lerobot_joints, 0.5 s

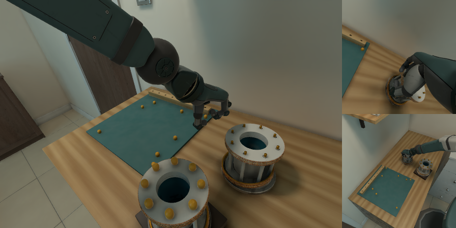R joints 12 35 99 4 0, 681 -120 134, 6 -1 -100, 97 -22 7, 17, tips 17 24 106, 17 69 108, 6 43 74. Torso joints 619. Base. Camera 403 -362 425, 44 70 -57, 79 -61 -13
{"j1.pos": 12.3, "j2.pos": 35.4, "j3.pos": 99.4, "j4.pos": 4.4, "j5.pos": 0.5, "grip.pos": 18, "thumb_x.pos": 17.0, "thumb_y.pos": 23.9, "thumb_z.pos": 106.5, "index_x.pos": 17.1, "index_y.pos": 68.6, "index_z.pos": 107.7, "middle_x.pos": 5.9, "middle_y.pos": 43.4, "middle_z.pos": 74.3, "t1.pos": 619.3, "forward.pos": 0.0, "left.pos": 0.0, "turn_left.pos": 0.0}

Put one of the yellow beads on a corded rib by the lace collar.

{"j1.pos": 2.7, "j2.pos": 36.4, "j3.pos": 107.9, "j4.pos": -3.8, "j5.pos": 0.2, "grip.pos": 17, "thumb_x.pos": 17.0, "thumb_y.pos": 23.0, "thumb_z.pos": 106.6, "index_x.pos": 16.9, "index_y.pos": 67.2, "index_z.pos": 107.5, "middle_x.pos": 5.9, "middle_y.pos": 43.3, "middle_z.pos": 73.2, "t1.pos": 619.3, "forward.pos": 0.1, "left.pos": 0.0, "turn_left.pos": 0.0}
